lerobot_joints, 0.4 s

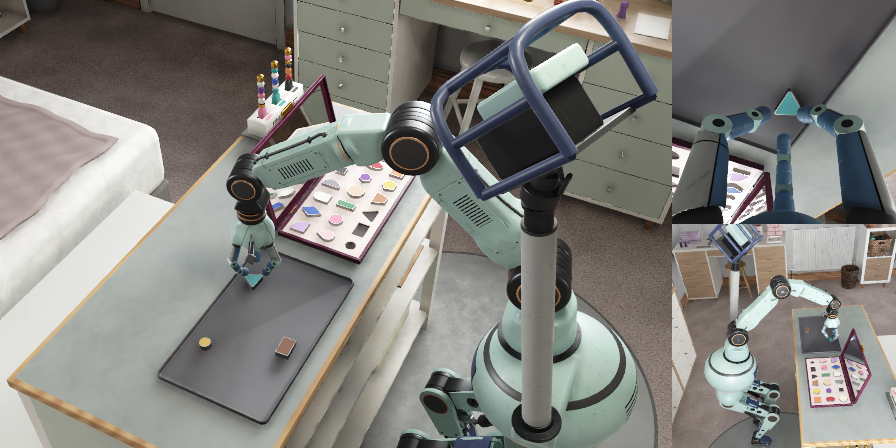R joints -12 29 83 -3 57 16, 534 113 56, 0 -1 -100, 100 -4 0, 34, tips 0 -25 147, 22 13 146, -22 12 146. Torso joints 157. Base. Camera -97 1076 1272, 30 -66 -69, -90 -44 2
{"j1.pos": -12.0, "j2.pos": 29.3, "j3.pos": 82.6, "j4.pos": -3.3, "j5.pos": 57.1, "j6.pos": 15.8, "grip.pos": 24, "thumb_x.pos": 0.0, "thumb_y.pos": -25.2, "thumb_z.pos": 146.8, "index_x.pos": 21.6, "index_y.pos": 12.9, "index_z.pos": 146.3, "middle_x.pos": -21.5, "middle_y.pos": 12.3, "middle_z.pos": 146.5, "t1.pos": 157.0, "forward.pos": 0.0, "left.pos": 0.0, "turn_left.pos": 0.0}

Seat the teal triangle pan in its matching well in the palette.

{"j1.pos": -12.5, "j2.pos": 30.1, "j3.pos": 81.7, "j4.pos": -2.9, "j5.pos": 56.9, "j6.pos": 17.4, "grip.pos": 24, "thumb_x.pos": 0.0, "thumb_y.pos": -25.2, "thumb_z.pos": 146.9, "index_x.pos": 21.6, "index_y.pos": 13.0, "index_z.pos": 146.4, "middle_x.pos": -21.9, "middle_y.pos": 12.4, "middle_z.pos": 146.6, "t1.pos": 157.0, "forward.pos": -0.2, "left.pos": 0.0, "turn_left.pos": 0.0}
